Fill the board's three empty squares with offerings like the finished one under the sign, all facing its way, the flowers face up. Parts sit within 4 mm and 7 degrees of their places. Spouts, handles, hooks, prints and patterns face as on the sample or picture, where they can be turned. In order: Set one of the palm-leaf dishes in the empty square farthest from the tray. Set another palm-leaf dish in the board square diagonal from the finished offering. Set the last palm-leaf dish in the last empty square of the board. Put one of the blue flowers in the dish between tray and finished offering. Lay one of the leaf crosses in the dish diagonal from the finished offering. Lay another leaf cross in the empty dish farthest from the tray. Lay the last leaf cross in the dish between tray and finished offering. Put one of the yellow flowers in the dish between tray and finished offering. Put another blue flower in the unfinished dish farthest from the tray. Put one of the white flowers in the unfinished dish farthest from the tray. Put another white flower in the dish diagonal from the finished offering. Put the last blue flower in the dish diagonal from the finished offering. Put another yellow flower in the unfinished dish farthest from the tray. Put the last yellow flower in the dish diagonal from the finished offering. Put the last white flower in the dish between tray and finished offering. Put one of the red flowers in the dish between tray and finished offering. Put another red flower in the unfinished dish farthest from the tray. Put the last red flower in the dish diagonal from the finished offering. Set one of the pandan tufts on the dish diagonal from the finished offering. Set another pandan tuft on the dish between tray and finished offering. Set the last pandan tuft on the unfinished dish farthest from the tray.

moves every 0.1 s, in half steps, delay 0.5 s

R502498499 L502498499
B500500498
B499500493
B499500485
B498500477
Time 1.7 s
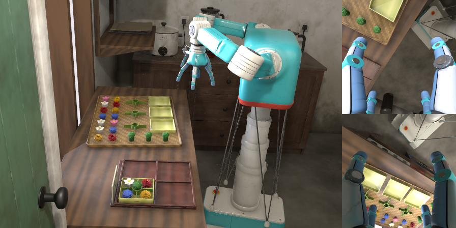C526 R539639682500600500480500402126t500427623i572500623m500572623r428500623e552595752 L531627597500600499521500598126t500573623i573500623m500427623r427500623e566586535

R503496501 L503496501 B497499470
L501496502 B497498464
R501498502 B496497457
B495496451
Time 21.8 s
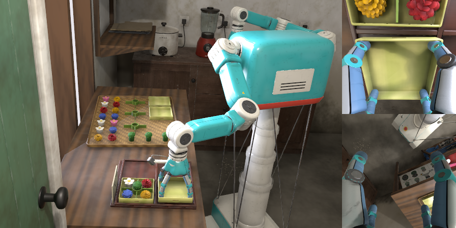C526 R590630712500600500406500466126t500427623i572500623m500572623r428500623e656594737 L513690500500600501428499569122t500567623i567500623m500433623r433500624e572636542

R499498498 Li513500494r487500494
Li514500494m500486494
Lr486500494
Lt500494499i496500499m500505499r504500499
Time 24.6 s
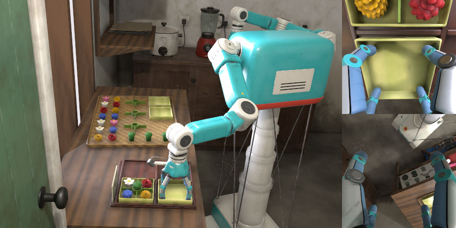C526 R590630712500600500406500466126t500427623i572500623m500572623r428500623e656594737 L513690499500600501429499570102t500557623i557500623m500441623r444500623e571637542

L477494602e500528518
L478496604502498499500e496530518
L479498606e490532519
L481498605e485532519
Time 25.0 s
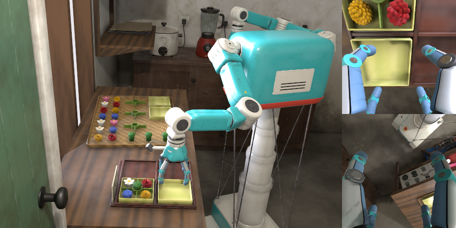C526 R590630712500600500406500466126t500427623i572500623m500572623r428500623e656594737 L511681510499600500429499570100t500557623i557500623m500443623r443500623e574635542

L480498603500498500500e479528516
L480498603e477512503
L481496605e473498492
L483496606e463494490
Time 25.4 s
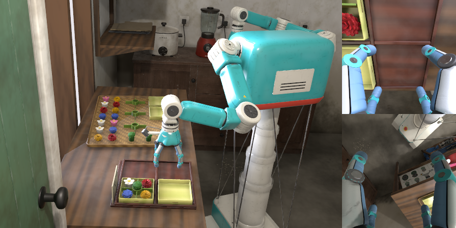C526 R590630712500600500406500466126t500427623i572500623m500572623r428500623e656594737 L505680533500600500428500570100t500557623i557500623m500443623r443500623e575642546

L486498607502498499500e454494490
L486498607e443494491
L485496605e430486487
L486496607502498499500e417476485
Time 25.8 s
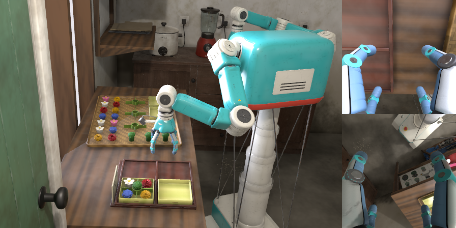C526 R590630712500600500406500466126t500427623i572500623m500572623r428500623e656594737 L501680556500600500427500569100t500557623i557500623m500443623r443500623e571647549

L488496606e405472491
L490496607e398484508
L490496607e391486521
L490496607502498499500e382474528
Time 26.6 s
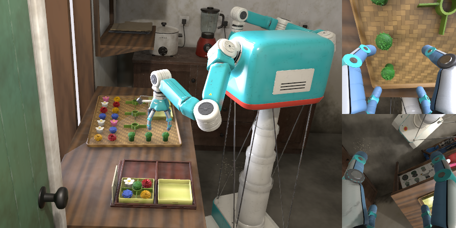C526 R590630712500600500406500466126t500427623i572500623m500572623r428500623e656594737 L495680603500600500427500568100t500557623i557500623m500443623r443500623e541641546

L497496606e420502594
L498496605502498499500e437518600
L498496607e442506605
L499496606e447496607
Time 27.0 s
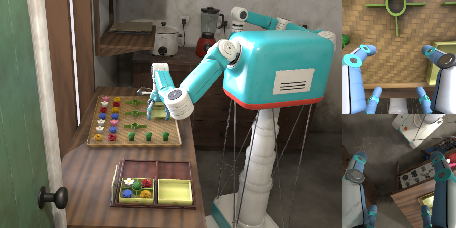C526 R590630712500600500406500466126t500427623i572500623m500572623r428500623e656594737 L493680626500600499426500567100t500557623i557500623m500443623r443500623e514634555

L499494606500498500500
L502496607e472510610
L503496609e480504608
L504494597503500501500
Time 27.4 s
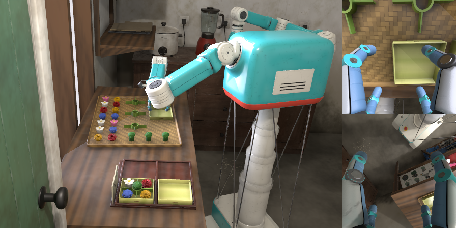C526 R590630712500600500406500466126t500427623i572500623m500572623r428500623e656594737 L492680650500600500425500566100t500557623i557500623m500443623r443500623e495633575

L504494586
L503496571
L502496551
L503496528e499494528
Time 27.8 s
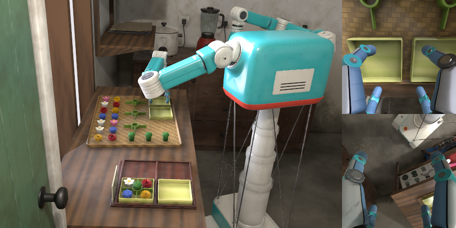C526 R590630712500600500406500466126t500427623i572500623m500572623r428500623e656594737 L492680674500600499424500565100t500557623i557500623m500443623r443500623e486634600

hold
hold
hold
L500498500
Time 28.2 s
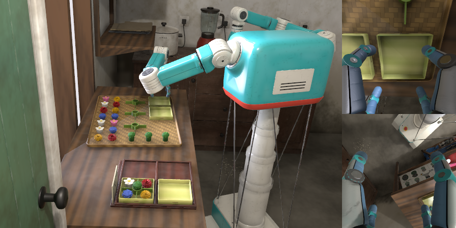C526 R590630713500600500406500466126t500427623i572500623m500572623r428500623e656594737 L492680691500600500424500565100t500557623i557500623m500443623r443500623e485636619

L499510498
L500532496500498500500
L500548496
L498550496
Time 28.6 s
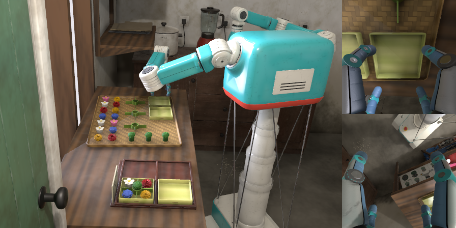C526 R590630712500600500406500466126t500427623i572500623m500572623r428500623e656594737 L493680694500600500424500565100t500557623i557500623m500443623r443500623e485635623

L499544498
L502532499
L502520499
hold
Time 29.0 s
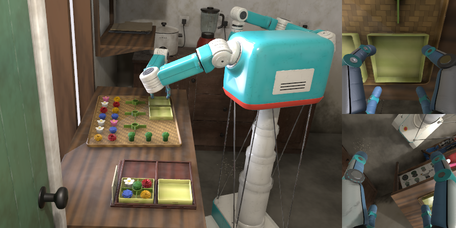C526 R590630712500600500406500466126t500427623i572500623m500572623r428500623e656594737 L493685693500600500424500565100t500557623i557500623m500443623r443500623e486637622

hold
hold
hold
Lt500505500i504500500m500496500r495500500
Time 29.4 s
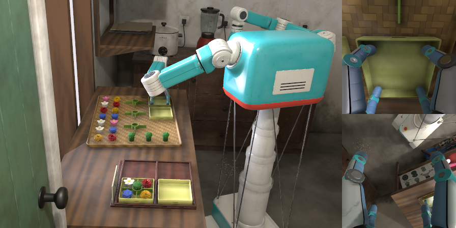C526 R590630712500600500406500466126t500427623i572500623m500572623r428500623e656594737 L492694693500600500424500565100t500557623i557500623m500443623r443500623e488640621

Lt500511500i512500500m500488500r488500500
Lt500511500i511500500
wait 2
Lt500502500
hold
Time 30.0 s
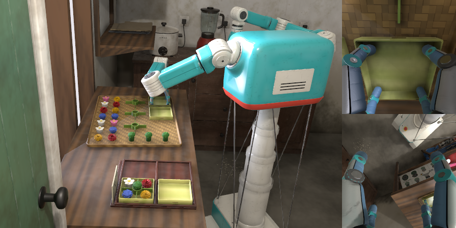C526 R590630712500600500406500466126t500427623i572500623m500572623r428500623e656594737 L492694693499600500424499565104t500559623i559500623m500442623r441500623e488641621

Lt500502499i502500500m500498499r498500499
L499496498
L499478498i503500499m500497499r497500499
L501456497m500497499
L501436488500498500500t500503499
L499428473500494500500
L496438441500484500500i504500499m500496499r496500499
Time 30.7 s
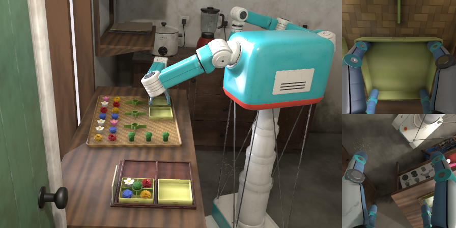C526 R590630712500600500406500466126t500427623i572500623m500572623r428500623e656594737 L492694693499600500424499565121t500567624i567500624m500433624r433500624e488641621

L496462410499476498500e491476414
L494482395499474498500t500504499e500478396
L495492392500472500500m500496498
L498498393500472500500i505500498m500495498r495500498
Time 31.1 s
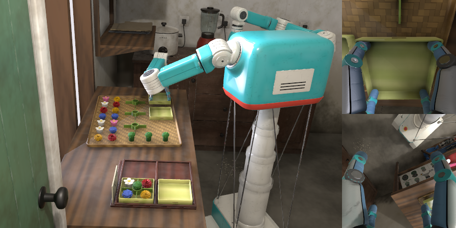C526 R590630713500600500406500466126t500427623i572500623m500572623r428500623e656594737 L492686692499600500423499564121t500567623i567500624m500433624r433500624e486637621

L500500392500472500500
L501500394499472498500t500505499m500495498e535478394
L502498393499470498500e548488394
L504500392500470500500t500505498m500494498
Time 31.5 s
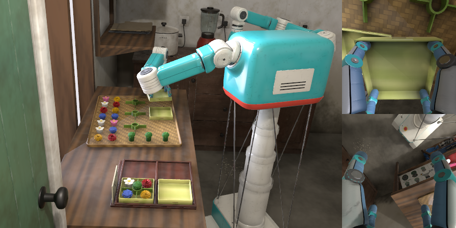C526 R590630712500600500406500466126t500427623i572500623m500572623r428500623e656594737 L491677675500600500414500551121t500567623i567500624m500433624r433500624e484631604

L504500392498472501500i506500498r494500498
L507500393497472499500m500494498
L509500392497472499500t500506498
L510500393500472500500
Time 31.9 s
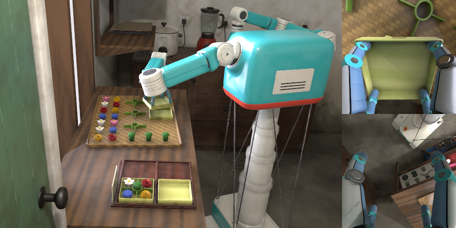C526 R590630712500600500406500466126t500427623i572500623m500572623r428500623e656594737 L491677652500600501405499532121t500567624i567500624m500433623r433500624e489624580

L511498392500472500500i507500497m500493497r493500497e617514430
L514498393498472501500e627532445
L515500395498472501500e626530461
L517500394500472500500t500507498m500492498e627526474
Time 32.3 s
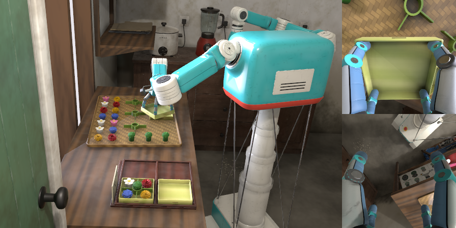C526 R590630712500600500406500466126t500427623i572500623m500572623r428500623e656594737 L492677629500600501401500510121t500567623i567500624m500433623r433500624e504623557

L518500396500472500500r492500498e620524487
L519500395499472498500i508500498e610524499
L520500397499472498500i508500497m500492497e600528511
L523500398500472500500r492500497e590514512
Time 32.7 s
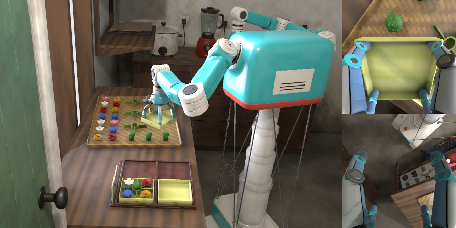C526 R590630712500600500406500466126t500427623i572500623m500572623r428500623e656594737 L495677606499600501401500489121t500567623i567500623m500433623r433500623e529625542

L523500398498472501500t500508497e578514516
L526500394498470501500i509500497m500491496r491500496e567512519
L528500397500470500500e554516521
L529500399500472500500e545508517
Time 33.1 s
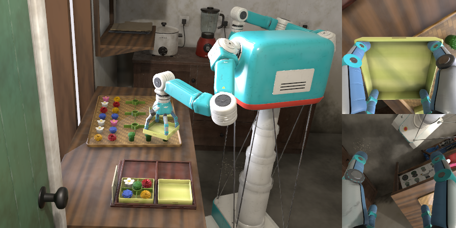C526 R590630712500600500406500466126t500427623i572500623m500572623r428500623e656594737 L499677582500600501405500468122t500567624i567500623m500433624r433500624e556631538

L528502402499474498500m500490496e535500511
L526506412499478498500i510500496e523508513
L524512424500482500500r490500496e516514514
L518516448t500509497e512508510
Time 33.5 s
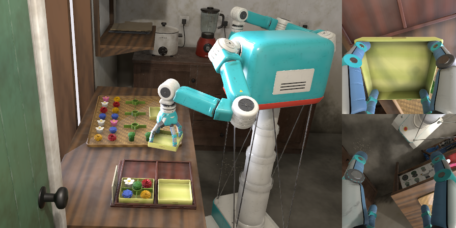C526 R590630712500600500406500466126t500427623i572500623m500572623r428500623e656594737 L504677559499600501415500448122t500567623i567500623m500433624r433500624e574634541

L510514468
L506508486m500489496
Li511500496r489500496
L500498500
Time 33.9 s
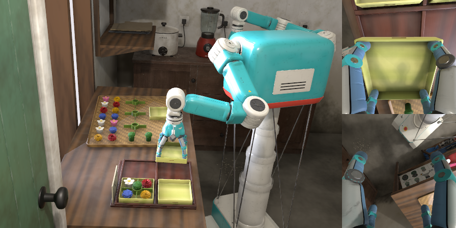C526 R590630712500600500406500466126t500427623i572500623m500572623r428500623e656594737 L511678538500600501427500432122t500567623i567500624m500433623r433500623e582636545

hold
Lt500509496
Li512500495m500488495
L497504504r488500495
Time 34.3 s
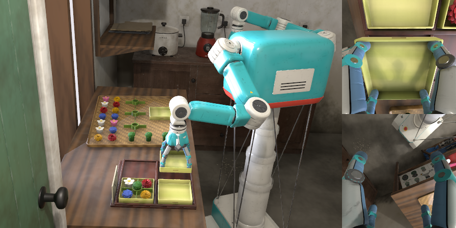C526 R590630712500600500406500466126t500427623i572500623m500572623r428500623e656594737 L513681530500600501429501429122t500567624i567500624m500433623r433500623e583636546

L495514507
L495520507
L496522505t500509497m500487495
L497518504
L498514501t500508498i513500495r487500495
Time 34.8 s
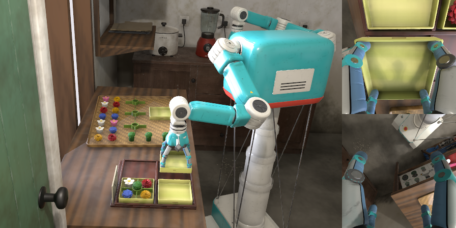C526 R590630712500600500406500466126t500427623i572500623m500572623r428500623e656594737 L513681530500600501429500429122t500567623i567500624m500433623r433500623e584636546

L500508500
hold
Li513500494m500486494
hold
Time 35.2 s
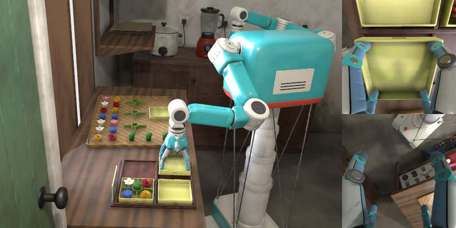C526 R590630712500600500406500466126t500427623i572500623m500572623r428500623e656594737 L512685531500600501429500429122t500567623i567500624m500433623r433500623e583638547

Li514500494r486500494
L499502498i514500494
L499506498
L500508500t500508497m500485494
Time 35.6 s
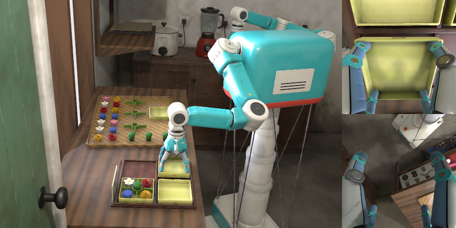C526 R590630712500600500406500466126t500427623i572500623m500572623r428500623e656594737 L512688532500600501429500429122t500567623i567500624m500433624r433500624e583639548

L500510500i515500494r485500494
L500508500
hold
hold
L500498500m500484493r485500493
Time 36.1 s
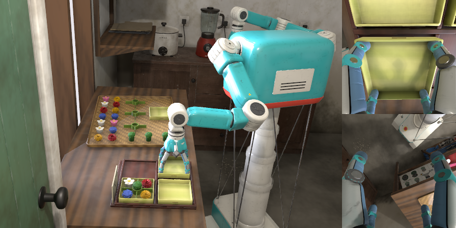C526 R590630712500600500406500466126t500427623i572500623m500572623r428500623e656594737 L512689531500600501429500429122t500567623i567500623m500433624r433500624e582640548

Li516500493r484500493
Lt500494500i497500499m500503499r503500499
Lt500490500i491500499m500509499r509500499
Lt500493500i498500500m500501500r501500500
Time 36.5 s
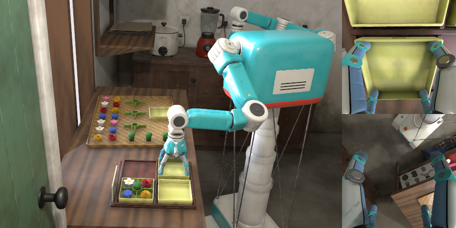C526 R590630712500600500406500466126t500427623i572500623m500572623r428500623e656594737 L512690531500600501429500429122t500567623i567500624m500433624r433500624e582640548

Lt500496501i492500502m500507502r508500502
Lt500497501i493500502m500507502r507500502
Lt500500499i496500500m500504500r504500500
Lt500500499i498500499r501500499
Lt500499499i499500498m500500498r500500498
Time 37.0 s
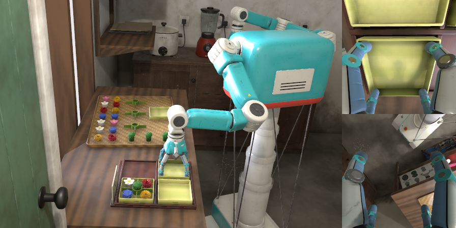C526 R590630712500600500406500466126t500427623i572500623m500572623r428500623e656594737 L512690532500600501429500429111t500561623i563500623m500437623r437500623e582640548

Lt500501500i500500499m500499499r499500499
Lt500496501i493500501m500507501r506500501
Lt500499500i500500501m500501500r501500500
Lt500496500i495500500m500505500r506500500
Lt500500499i503500499m500499499r499500499
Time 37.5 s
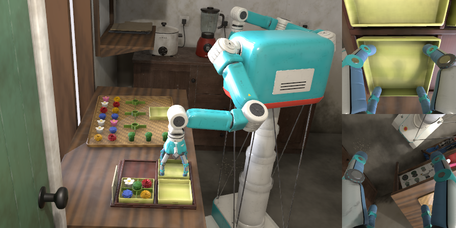C526 R590630712500600500406500466126t500427623i572500623m500572623r428500623e656594737 L512690532500600501429500429104t500559623i557500623m500441624r442500624e582640548

hold
Lt500501500
Li502500500
L500486500
L500466500
L495456516500506500500
L485458544498516501500
L475468572500526500500e479506495
L471482592500534500500e470514498
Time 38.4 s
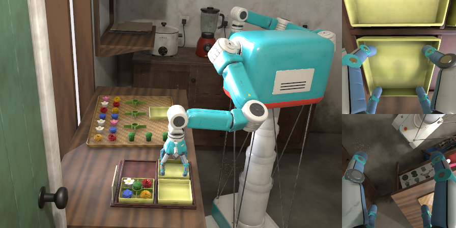C526 R590630712500600500406500466126t500427623i572500623m500572623r428500623e656594737 L512690532500600501429500429099t500557623i556500623m500444623r444500623e582640548

L470492602500536500500e462518500
L470496606500538500500e455520501
L472496605500538500500e449522502
L474496606500538500500e441522504
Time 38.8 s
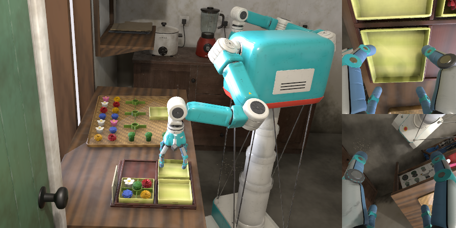C526 R590630712500600500406500466126t500427623i572500623m500572623r428500623e656594737 L510683536499600500425500433100t500557623i557500623m500444623r444500623e582638546

L479498606502536499500e436524507
L481498605500536500500e428510500
L481496607501538502500e418494494
L484496608503538501500e405476491
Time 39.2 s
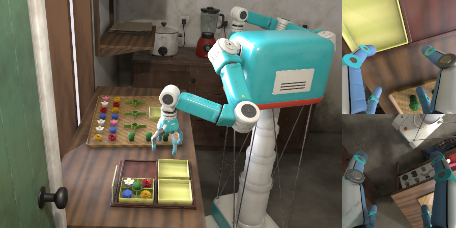C526 R590630712500600500406500466126t500427623i572500623m500572623r428500623e656594737 L504681558500600500410500455100t500557623i557500623m500444623r444500623e574641546

L488496606502536499500e392468496
L490496607500536500500e383468509
L493498607500538500500e381476526
L493496607502538499500e376468540
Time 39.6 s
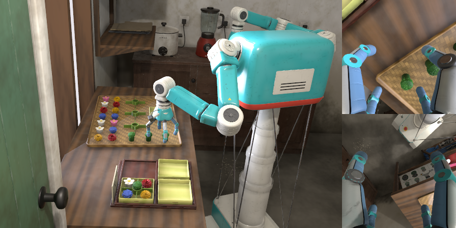C526 R590630712500600500406500466126t500427623i572500623m500572623r428500623e656594737 L499680581500600500402500482100t500557623i557500623m500444623r444500623e559645546

L496496608502536499500e373458551
L499496606501536502500e387474568
L501496606501538502500
L505496608502538499500
